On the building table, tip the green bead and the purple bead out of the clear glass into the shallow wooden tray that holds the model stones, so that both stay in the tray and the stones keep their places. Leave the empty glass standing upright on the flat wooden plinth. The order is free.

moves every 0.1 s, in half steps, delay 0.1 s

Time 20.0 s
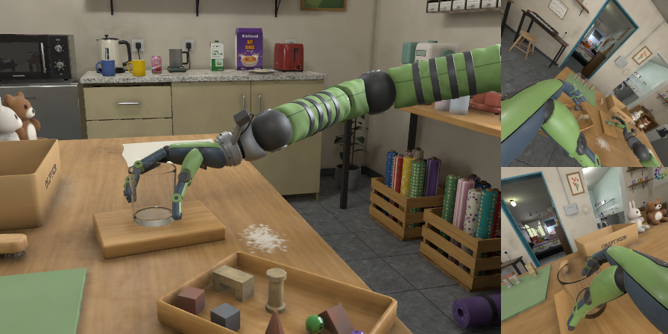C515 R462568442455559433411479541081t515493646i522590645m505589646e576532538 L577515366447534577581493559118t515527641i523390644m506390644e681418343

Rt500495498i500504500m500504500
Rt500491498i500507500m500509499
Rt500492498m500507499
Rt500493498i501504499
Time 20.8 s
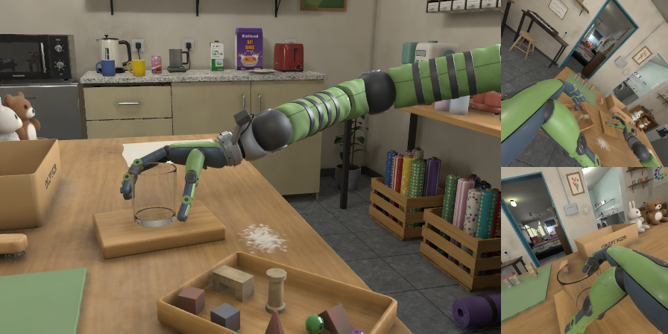C515 R463567442455559433411479541100t515484644i523598644m506599644e576532539 L577515366447534577580493559118t515527641i523390644m506390644e681418343

R538442556
R545426565t500497499e530448575
R549418569e536440578
R547416566e537434572
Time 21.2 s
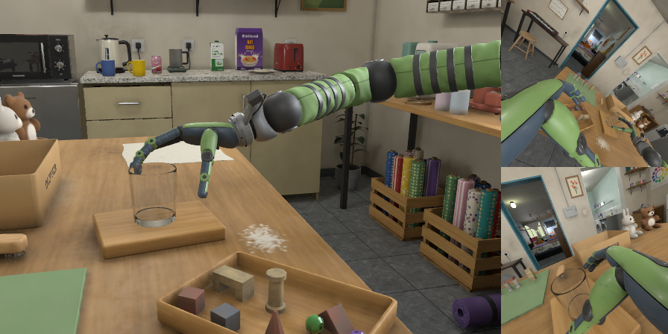C515 R468558451455559433411479541118t515473641i523610644m506610644e580525550 L577515366447534577581493559118t515527641i523390644m506390644e681418343

R541420558e535432562
R532432546e531440548
R524448536e523458533
R516464522e513470518
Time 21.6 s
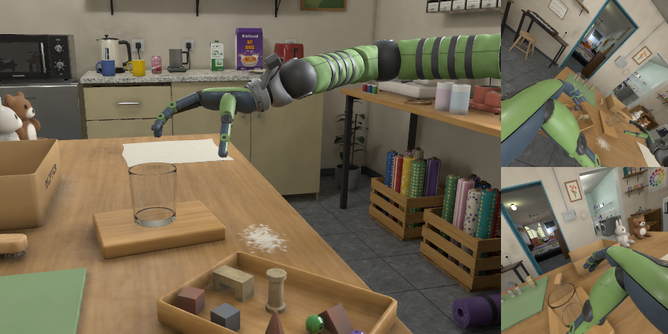C515 R476544462455559433411479541118t515473641i523610644m507610644e587514562 L577515366447534577581493559118t515527641i523390644m506390644e681419343

Re507486508 Le498502499
R505494503
L503496499
hold
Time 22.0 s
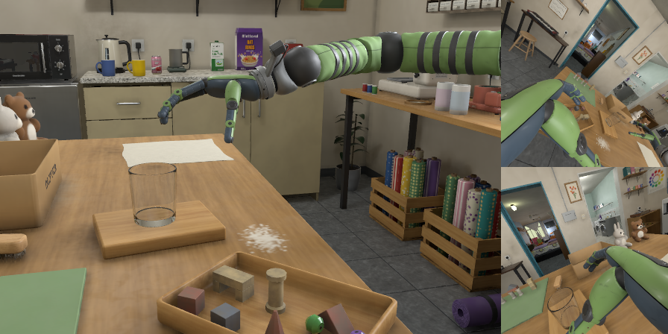C515 R478539465455559433411479541118t515473641i523610644m507610644e589510565 L577514366447534577581493559118t515527641i523390644m506390644e681419343

hold
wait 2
R502496496
hold
hold
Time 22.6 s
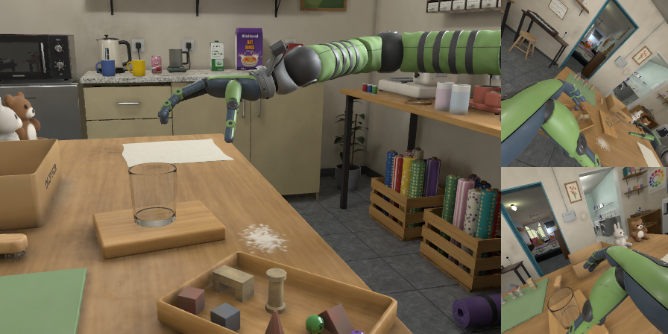C515 R478540465455559433411479541118t515473641i523610644m507610644e589510565 L577515366447534577581493559118t515527641i523390644m506390644e681418343

R503498499
hold
hold
hold
